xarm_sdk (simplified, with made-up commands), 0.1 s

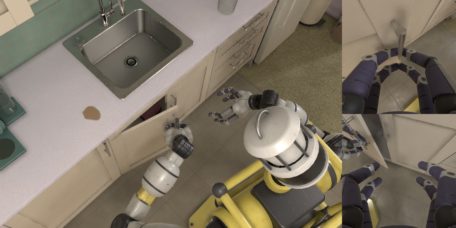R 624 -242 469, 57 39 -72, 56 -83 0, 125, tips 29 -75 235, 29 75 235, -29 75 235, -29 -75 234. L 660 42 404, 58 -28 -76, -43 -90 0, 0, tips 29 14 233, 29 -8 233, -29 -10 233, -29 10 233. Camera 18 532 2141, 38 -27 -89, -54 -84 2
right.set_servo_cartesian([624.3, -242.1, 469.0, 179.8, -44.0, 34.5])
right.set_gripper_position(526)
right.move_thumb(29.5, -75.1, 234.8)
right.move_index(29.5, 75.2, 234.7)
right.move_middle(-29.5, 75.2, 234.7)
right.move_ring(-29.5, -75.3, 234.4)
left.set_servo_cartesian([660.1, 41.7, 404.1, 179.9, -40.2, -25.5])
left.set_gripper_position(0)
left.move_thumb(29.5, 13.7, 233.4)
left.move_index(29.5, -8.5, 232.6)
left.move_middle(-29.5, -9.8, 233.0)
left.move_ring(-29.5, 9.8, 233.0)

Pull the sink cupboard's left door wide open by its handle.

right.set_servo_cartesian([624.3, -241.9, 469.1, 179.8, -44.0, 34.5])
right.set_gripper_position(527)
right.move_thumb(29.5, -75.8, 234.8)
right.move_index(29.5, 74.9, 234.4)
right.move_middle(-29.5, 74.9, 234.4)
right.move_ring(-29.5, -75.6, 234.4)
left.set_servo_cartesian([646.3, 44.6, 405.1, 179.9, -40.2, -28.5])
left.move_thumb(29.5, -1.3, 227.4)
left.move_index(29.5, 11.5, 223.6)
left.move_middle(-29.5, 11.2, 223.0)
left.move_ring(-29.5, -11.2, 223.0)
